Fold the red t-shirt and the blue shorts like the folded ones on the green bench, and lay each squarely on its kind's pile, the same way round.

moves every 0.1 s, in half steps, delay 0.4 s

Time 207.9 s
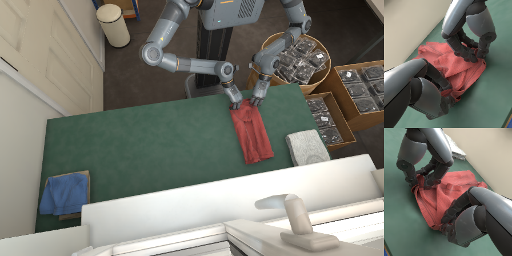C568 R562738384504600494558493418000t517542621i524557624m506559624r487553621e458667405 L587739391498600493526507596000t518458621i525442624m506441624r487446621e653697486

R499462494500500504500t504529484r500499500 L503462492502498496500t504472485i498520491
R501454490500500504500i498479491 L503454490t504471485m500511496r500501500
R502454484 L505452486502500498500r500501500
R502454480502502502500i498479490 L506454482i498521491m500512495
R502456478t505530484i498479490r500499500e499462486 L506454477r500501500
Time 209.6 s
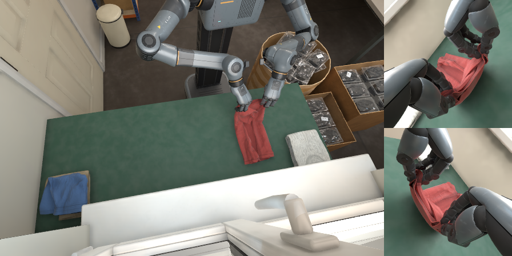C568 R563710366500600499557500418000t517542622i524556625m506558625r487551621e460648398 L591711372501600500526500597000t517458622i524443625m506442625r487449621e653690460

R507492452504500502500 L507492450
R507498452504500502500m500487494 L507496452502500500500
R507502454504500500500i498477489 L507500454504500500500
R507506454504500500500 L509508455504500500500
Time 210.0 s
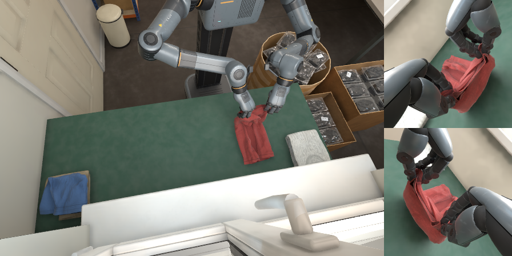C568 R565707356499600502557502418000t517542622i524556625m506558625r487550621e464645396 L593708362500600503526497597000t517458622i524443625m506442625r487449621e651686452

R507512454504500500500t505531483 L507512452504500500500
R507516454504500500500 L507516452504500500500
R507518454504500500500 L507518454504500502500
R504520456504500500500e529500489 L506522456504500502500
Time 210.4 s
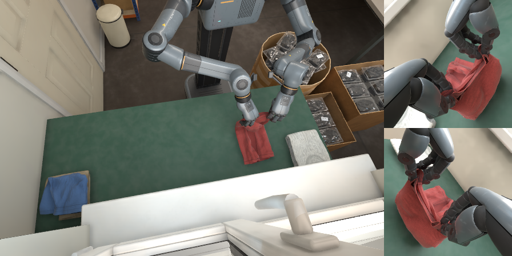C568 R567707346498600506557506418000t517542622i524556625m506558625r487550621e469645393 L595707351500600506526494596000t517458622i524443625m506442625r487449621e647683444

R506522460504500500500e531502489 L506522458504500500500
R506524462504500500500 L508524463504500500500
R506528464504500500500 L506526464504500500500
R503532466504500502500 L505532466506500501500
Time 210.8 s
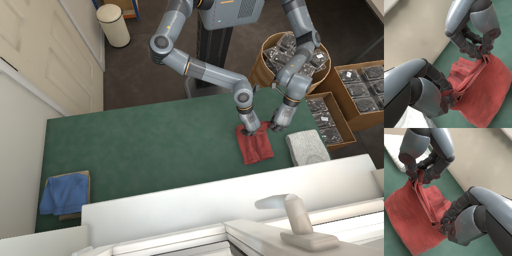C568 R568710336498600510557509418000t517542622i524556625m506558625r487550621e475646391 L596711341499599510526491596000t517458622i524443625m506442625r487449621e642680437

R503536468504500502500 L505536466504500500500
R505538468504500500500 L503538470504500500500
R505534474504500500500 L505534474504498500500
R502526482504500500500 L504528482
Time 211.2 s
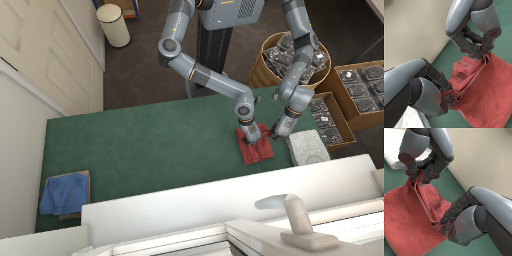C568 R570716327497599513557513419000t517542622i524556625m506558625r487550621e482649389 L598717332498599514527487596000t517458622i524443625m506442625r487449621e637678431

R501516490 L501516490500500500500
hold
L500500500500500500500
hold
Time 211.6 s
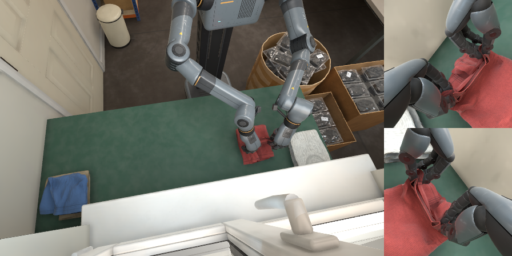C568 R570724321496598517557516419000t517542622i524556625m506558625r487550621e490653388 L599725326497598518526483595000t517458622i524443625m506442625r487449621e631676427

hold
hold
hold
hold
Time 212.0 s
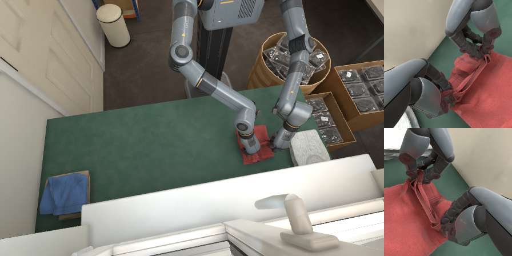C568 R571725320496598518557516419000t517542622i524556625m506558625r487550621e491653388 L599727325497598518526483595000t517458622i524443625m506442625r487449621e630676426

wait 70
R501500494502500500500 L500500496502500500500
R501502488504500500500 L501500490504500500500
R504502482504500500500 L500500482504500502500
R504504480506500501500 L500502480506500503500
R504504480506500501500 L500504480506502501500
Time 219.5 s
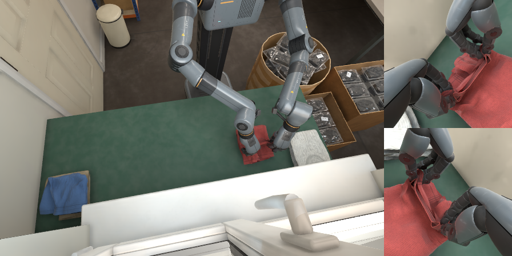C568 R570725320496598518557517419000t517542622i524556625m506558625r487550621e491653388 L599727325497598518526483595000t517458622i524443625m506442625r487449621e629675426

R504506482506500501500 L502506482506500501500
R504510484 L502510484506500501500
R503512486504500502500 L497516488506502501500
R501512490504500500500 L490524497508504501500e442448476
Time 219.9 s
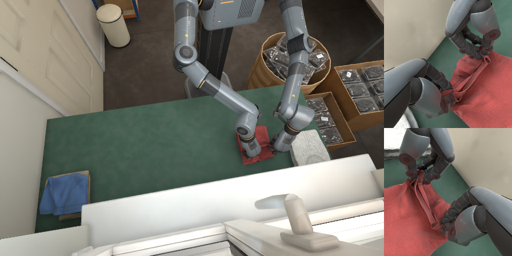C568 R571726317496597522557520420000t517542622i524556625m506558625r487550621e498654388 L599727321496597522526480594000t517458622i524443625m506442625r487449621e623670421

R501508494504500500500 L500512496504500500500e448444481
R500506498 L515492491498496500500e469466489
L509490495e488486499
Le498498502
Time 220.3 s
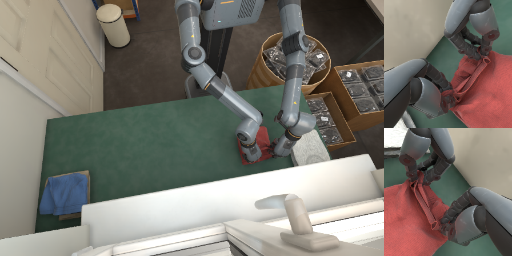C568 R572729313495597526556524421000t517542622i524556625m506558625r487550621e506656389 L598730319495596527528475593000t517458622i524443625m506442625r487449621e611661415

R500500500
hold
hold
hold
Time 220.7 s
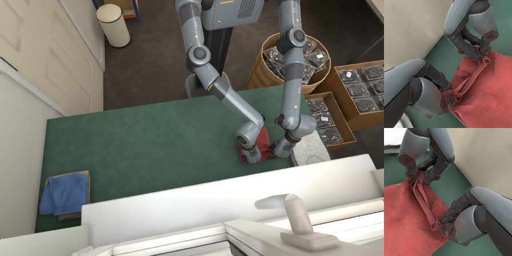C568 R572730313495596527556525421000t517542622i524556625m506558625r487550621e508656389 L599730318495596527527475593000t517458622i524443625m506442625r487449621e607656413

R500498500498498500500i498478490 L502498496498500500500i498521491e522504504
R500496498t503519491i499487494m500495497r499506501 L503500494496500498500t503482491i499512495m500504497r499493501e541510508
R501498494494500497500t500494500i501506499m500509499r499514501 L503500494494498497500t501506500i501494499m500491500r499485501e541514508
R501498490490500497500t500477502i502519500m500516500r498524501 L503498492490498499500t500523502i502482500m500487500r498477500e535514508
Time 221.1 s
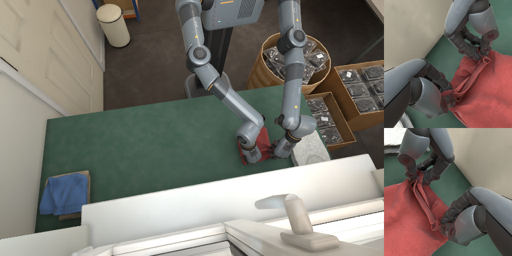C568 R572730313495596527556525421000t517542622i524556625m506558625r487550621e508656389 L599730318495596527527475593000t517458622i524443625m506442625r487449621e607657413

R499498488488500499500t500472502i502520500m500515500r498519500 L503498488488500499500t500527502i502479500m500484500e529512509
R499498486488500499500m500513500r499510499 L503498486488500497500m500487500r499488499
R501498486488500497500t500491500m500506500r499506499 L503498486486500499500t500509500i501494500
R502498484486500497500i500501500 L504498484486500499500t500502500i500499500m500497500r500497500
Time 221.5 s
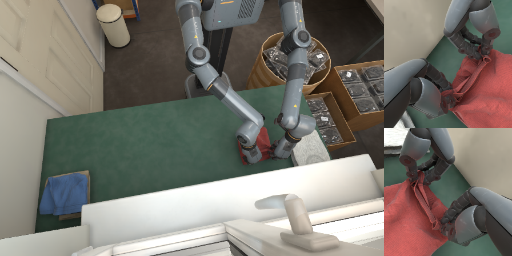C568 R572729312496597524557522421003t517541621i525559624m506562624r486559622e506656389 L600730316496597524526478594004t517460621i525440624m506438624r486439622e615659415

R502498484486500499500 L504498484486500497500i500501500
R502498484486500499500 L504498484486500497500
R502498482486500497500 L504498482486500499500
R504500482486500497500e498498500 L502498482486500499500
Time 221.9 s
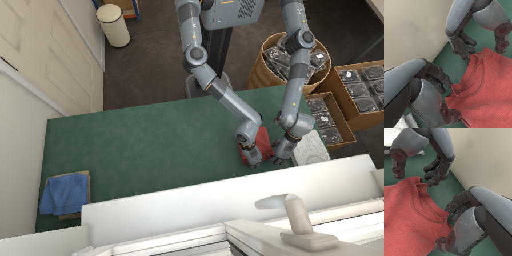C568 R572729308498599515557513419045t517516624i526577625m506577625r485575621e504657389 L601730313498599514526487596045t517484623i526422625m506423624r485424621e620661416

R504500482486500497500 L502498482486500499500
R504496484486500497500 L504498484486500499500
R503496486488500499500 L503498486488500497500
R503494488490498499500 L501496488490500497500
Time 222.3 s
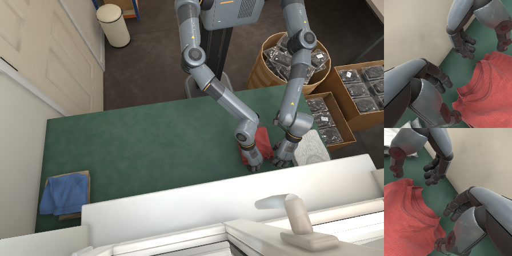C568 R573728304499600504557504418045t517516624i526577625m506577625r485577621e503657389 L602730309499600504525496597045t517484623i526423624m506423624r485423621e621662417

R501490490492500499500 L503488488490500499500
R499482492492500499500 L505480492492500499500
R496470498492500497500 L504468498494500499500
R494458503494500497500 L503458506494500499500
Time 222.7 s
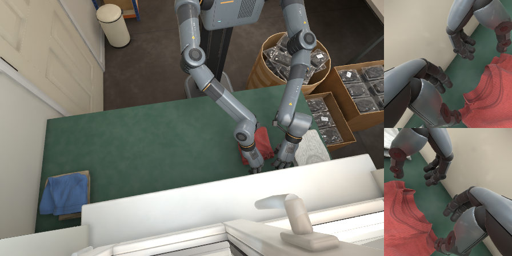C568 R574728300501600495558495418045t517516624i526577625m506577625r485577621e503657389 L602729305501600495525505597045t517484623i526423624m506423624r485423621e622663418

R493452511 L503452514
R492450517 L502450518
R494460518 L500460518
R494474516 L498474516
